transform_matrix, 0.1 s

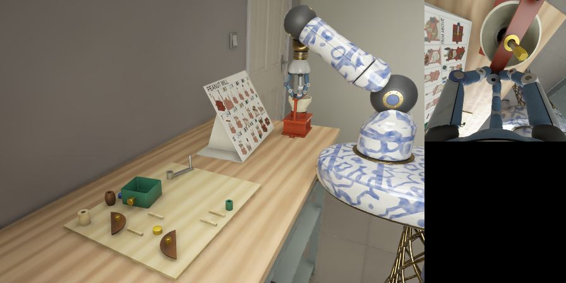R 409 -355 183, 1 0 -100, -99 10 -1, 18, tips 0 -17 145, 8 12 143, -16 13 145. Base. Camera 78 968 475, 46 -81 -35, -87 -49 -2
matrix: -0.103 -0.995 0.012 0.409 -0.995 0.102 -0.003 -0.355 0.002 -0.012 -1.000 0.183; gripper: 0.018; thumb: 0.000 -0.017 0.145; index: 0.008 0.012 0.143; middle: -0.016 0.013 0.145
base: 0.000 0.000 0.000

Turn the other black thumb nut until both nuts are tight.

matrix: -0.486 -0.874 0.007 0.410 -0.874 0.486 0.003 -0.351 -0.006 -0.005 -1.000 0.185; gripper: 0.003; thumb: 0.000 0.005 0.133; index: -0.012 0.007 0.132; middle: 0.007 -0.017 0.123
